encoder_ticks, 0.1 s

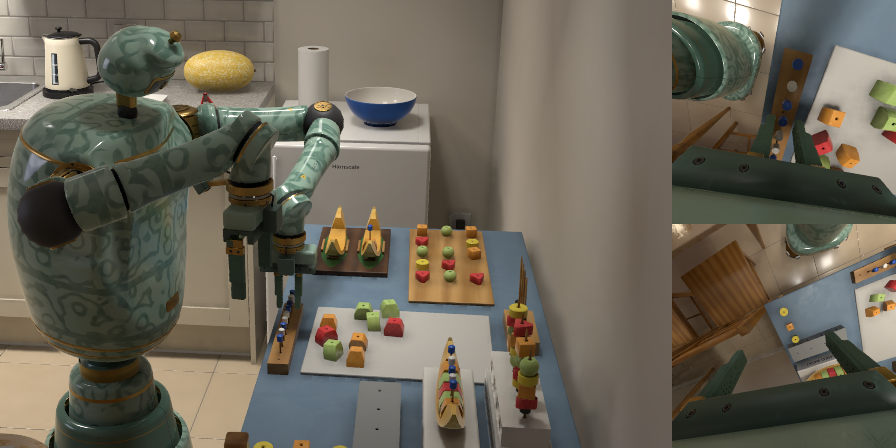R joints 136 61 -105 102 157 -130 87, 454 -344 1130, 0 0 -100, 0 100 0, 110. L joints 104 26 -112 121 108 -83 39, 376 79 873, -1 -1 -100, 98 18 -1, 26. Torso joints 286. Base. Camera 901 -1559 1721, -23 90 -37, 97 25 1
3596,2748,850,3205,3833,574,3036,110,3232,2346,779,3422,3273,1098,2492,26,286,0,0,2048

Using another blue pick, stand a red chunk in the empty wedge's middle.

3596,2747,849,3205,3833,574,3037,110,3216,2345,772,3417,3251,1105,2491,26,286,0,0,2048
